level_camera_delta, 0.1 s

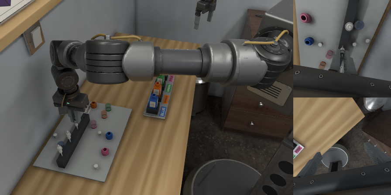R 308 611 1231, 0 100 0, 68 0 73, 110. L -245 710 637, 0 100 0, -97 0 23, 10. Base. Camera 815, 2 68 73, 100 -3 0

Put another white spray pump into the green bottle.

R500500500 L500497500500500500490 B500500500
